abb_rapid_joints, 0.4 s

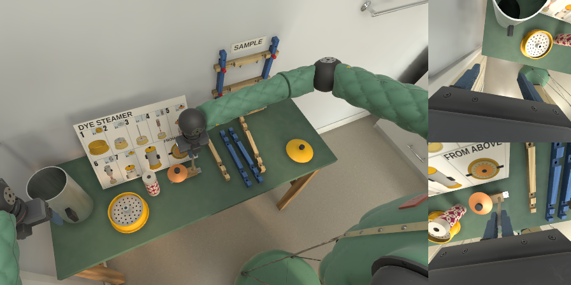R joints 65 16 -88 95 -115 87 -87, 687 131 171, 0 0 -100, -23 -97 0, 9. L joints 18 67 -13 102 70 -100 4, 667 633 314, 0 0 -100, -22 -97 0, 82. Torso joints 902. Base. Camera 279 400 1051, 39 -36 -85, -60 -80 6
T_ROB_R: MoveAbsJ [65.1,16.1,-88.5,94.9,-114.8,86.5,-87.5], vmax, fine, tool0;
T_ROB_R: g_MoveTo 9.0;
T_ROB_L: MoveAbsJ [18.2,67.1,-13.5,102.3,69.6,-99.6,3.9], vmax, fine, tool0;
T_ROB_L: g_MoveTo 82.0;
Set_torso [902.2];
Set_base [0.0,0.0,0.0];

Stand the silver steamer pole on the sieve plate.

T_ROB_R: MoveAbsJ [66.6,16.4,-87.5,96.6,-113.2,88.3,-86.7], vmax, fine, tool0;
T_ROB_R: g_MoveTo 0.0;
